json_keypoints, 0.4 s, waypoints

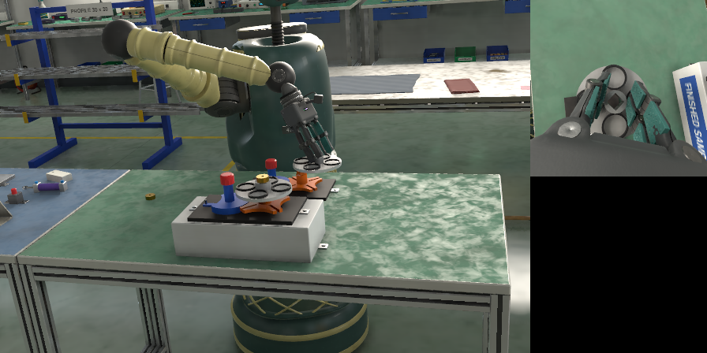R 667 15 143, 36 35 -86, 70 -71 0, 37. Base. Camera 2404 -278 721, -94 7 -34, 11 99 -9
{"arm": {"points": [623.7, -27.7, 247.0, 647.1, 35.1, 143.4, 687.0, -5.7, 143.4]}, "base": [0.0, 0.0, 0.000]}

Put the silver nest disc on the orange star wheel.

{"arm": {"points": [560.4, -65.1, 253.0, 580.1, -4.0, 148.9, 616.5, -34.2, 148.8]}, "base": [0.1, 0.0, 0.000]}
